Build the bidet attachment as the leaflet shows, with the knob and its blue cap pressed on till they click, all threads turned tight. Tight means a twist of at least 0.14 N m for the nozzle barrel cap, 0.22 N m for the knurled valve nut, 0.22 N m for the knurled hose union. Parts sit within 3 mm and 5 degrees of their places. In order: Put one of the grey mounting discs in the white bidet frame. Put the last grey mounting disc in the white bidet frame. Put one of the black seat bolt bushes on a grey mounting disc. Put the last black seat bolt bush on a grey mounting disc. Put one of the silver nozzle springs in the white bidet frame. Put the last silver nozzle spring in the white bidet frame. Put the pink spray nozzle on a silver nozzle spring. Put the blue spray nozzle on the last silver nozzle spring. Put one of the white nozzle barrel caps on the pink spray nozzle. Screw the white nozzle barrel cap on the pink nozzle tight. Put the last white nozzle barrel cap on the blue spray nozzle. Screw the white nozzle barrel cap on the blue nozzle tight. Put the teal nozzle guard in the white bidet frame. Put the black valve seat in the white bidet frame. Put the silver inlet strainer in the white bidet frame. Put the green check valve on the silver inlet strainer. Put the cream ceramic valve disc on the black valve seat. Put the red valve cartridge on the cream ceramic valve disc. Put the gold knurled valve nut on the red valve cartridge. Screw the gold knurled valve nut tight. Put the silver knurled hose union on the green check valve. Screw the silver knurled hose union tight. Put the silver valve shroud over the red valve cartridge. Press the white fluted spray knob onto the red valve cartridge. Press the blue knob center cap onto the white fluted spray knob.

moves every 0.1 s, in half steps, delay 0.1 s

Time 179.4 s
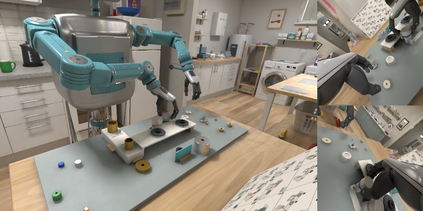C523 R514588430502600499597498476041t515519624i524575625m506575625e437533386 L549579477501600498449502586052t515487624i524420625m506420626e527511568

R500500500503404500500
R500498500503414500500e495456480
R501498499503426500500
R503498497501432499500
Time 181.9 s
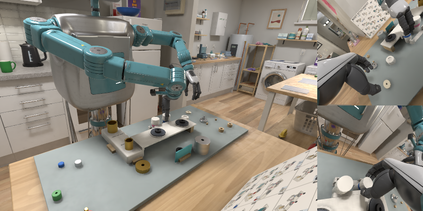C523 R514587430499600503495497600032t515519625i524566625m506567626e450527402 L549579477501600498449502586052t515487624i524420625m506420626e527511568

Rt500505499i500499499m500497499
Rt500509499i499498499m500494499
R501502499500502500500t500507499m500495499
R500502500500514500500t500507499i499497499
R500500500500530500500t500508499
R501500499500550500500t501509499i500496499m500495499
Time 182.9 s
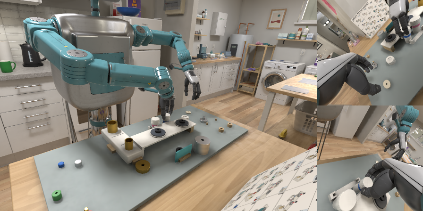C523 R514588430501600502551498586030t515522624i524566625m507567625e439529386 L549579477501600498449502586052t515487624i524420625m506420626e527511568

R497502500500576500500e475482468
R497502500500572500500e476516484
R499502501500574500500e479544498
R499502499500582500500
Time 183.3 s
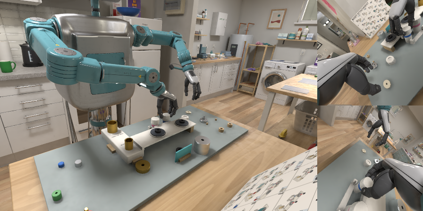C523 R514588430501600501589498546030t514522624i524566625m507567625e433527379 L549579477501600498449502586052t515487624i524420625m506420626e527511568

R500502497499590499500
R501502499499598499500
R501500499499604499500
R501500499497608500500e546532576
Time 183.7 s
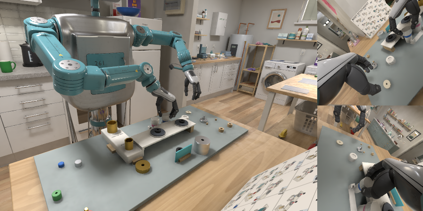C523 R514588430502600500599498489030t515522624i524566625m507567625e433536384 L549579477501600498449502586052t515487624i524420625m506420626e527511568

R501500499499610501500
R500502500499610501500e557508593
R499502501497608500500e559484590
R499500501496590501500e551472579
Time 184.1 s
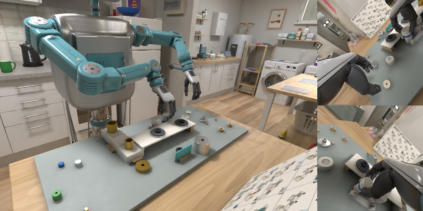C523 R514588429502600499553498415030t514521624i524565625m507567625e443542400 L549579477501600499449502586052t515487624i524420625m506420626e527511568

R499500501499570501500e537476564
R499500501499540501500t503510498i499496499
R500500503499514501500
hold
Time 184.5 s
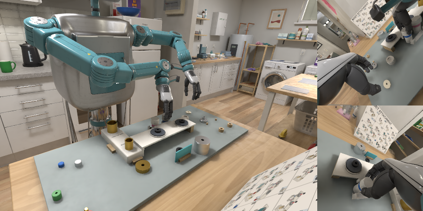C523 R514588429501600497513497401030t515521624i524565625m507567625e451537413 L549579477501600498449502586052t515487624i524420625m506420626e527511568

hold
Rt502506499i500498499m500496499
Rt500501500i500499500m500499500
R501500501500498500500t500499500i500501500m500501500
R501500501500492500500t500498500i500501500m500502500
R501500501499474501500t500498500i500502500m500502500
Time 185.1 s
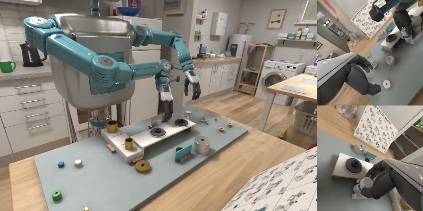C523 R514588429501600497514497401032t514520624i524567625m507569626e451537413 L549579477501600498449502586052t515487624i524420625m506420626e527511568

R500500500499452501500t500497500i500503500m500502500
R500500500501426501500t500497500i500504500m500503500e474490427
R499500499501408501500t500499500i500505500m500505500
R497500500501402501500i500505500e450498414
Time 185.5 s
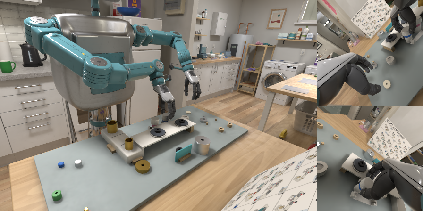C523 R514588430502600498554497416038t514518624i524570625m507572626e447536404 L549579477501600498449502586052t515487624i524420625m506420626e527511568

R500500500500400500500t501501500
R500500500500398500500
R500500500501398501500
R499500499501400501500e467462449
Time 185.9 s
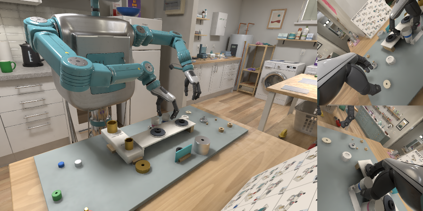C523 R514588430502600498597497476041t515518624i524574625m507575626e437534387 L549579477501600498449502586052t515487624i524420625m506420626e527511568

R499500499503404500500
R501498499503414500500
R503498497503424500500
R503498497501430501500
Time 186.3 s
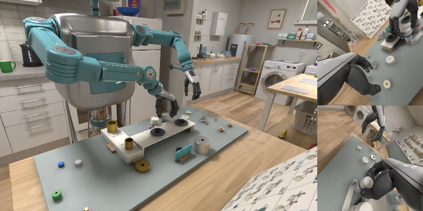C523 R513588430502600500593498536041t515518624i524575625m507575626e432526379 L549579477501600498449502586052t515487624i524420625m506420626e527510568

R503498497500430500500
R501500499501428499500
R500502500501424501500e533520540
R501500501500412500500
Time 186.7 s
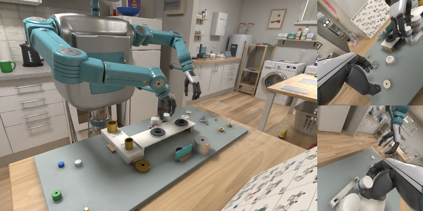C523 R513588429501600502556498583041t515518624i524575625m507575626e435527382 L549579477501600498449502586052t515487624i524420625m506420626e527510568

R501498501500408500500
R500500503500426500500
R499500501500450500500
R499500499500476500500
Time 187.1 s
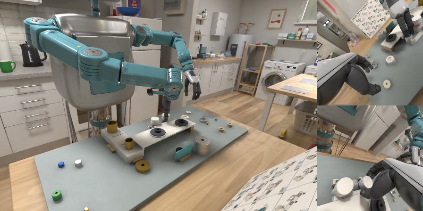C523 R514588430500600503505497600041t515518624i524575625m507575626e447528397 L549579477501600498449502586052t515487624i524420625m506420626e527511568

R500500500
hold
hold
Rt500504500i500496500m500495500
Rt500505500i500495500m500494500
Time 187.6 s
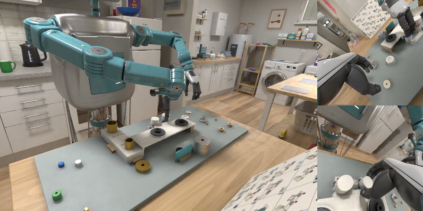C523 R513588430499600503495497600041t515518624i524575625m507575626e450528402 L549579477501600498449502586052t515487624i524420625m506420626e527511568

Rt500505500i500495500m500494500
Rt500504500i500495500m500494500
Rt500499500i500495500m500494500
Rt500502500i500499500m500498499
Rt500508498i499497499m500497498
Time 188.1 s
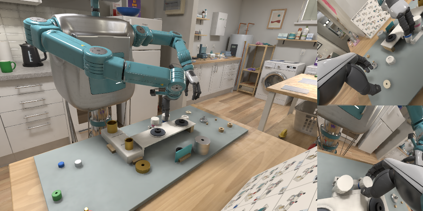C523 R513588430499600503495497600032t515521624i524568626m507568626e450527402 L549579477501600498449502586052t515487624i524420625m506420626e527511568

Rt501516497i499495498m500495497
R500500497500502500500t501517496i499493498m499493497
R500500500500516500500i499492498m499492497
R500500500500534500500e474502450
R500500500500554500500
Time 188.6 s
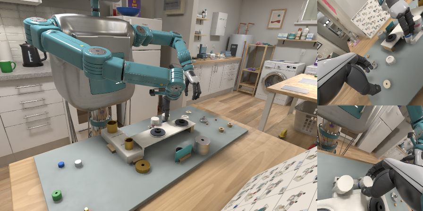C523 R513588430499600503500497600029t515524624i524568625m506568625e449528399 L549579477501600498449502586052t515487624i524420625m506420626e527511568

R500500500500572500500
R501500499500580500500
R503500500500582500500e457474444
R503500500501578499500
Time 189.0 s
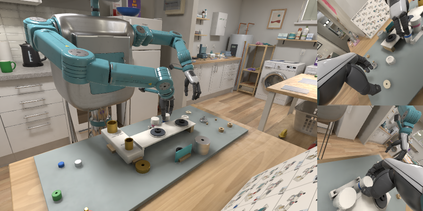C523 R513588430500600502540498591029t515524624i524568625m506567625e438528385 L549579477501600498449502586052t515487624i524420625m506420626e527511568

R499500501501572499500e479474473
R499500504501568499500e480512486
R500500503500574500500e480554500
R501500501500584500500
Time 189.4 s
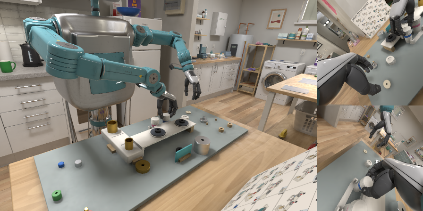C523 R514588430502600501586498551029t514524624i524568625m506567625e433524379 L549579477501600498449502586052t515487624i524420625m506420626e527511568

R503500500501592499500
R504500499501598499500
R504500499500602500500
R503500500497604500500
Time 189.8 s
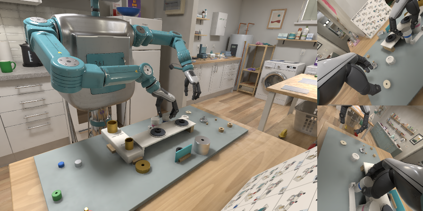C523 R514588430503600500599497487029t514523624i524568625m506567625e433535383 L549579477501600498449502586052t515487624i524420625m506420626e527511568

R501500499497606500500e551516581
R501500499499606501500t504516496m500493498
R501500499499596501500e547504588
R499498501499578501500e541488571
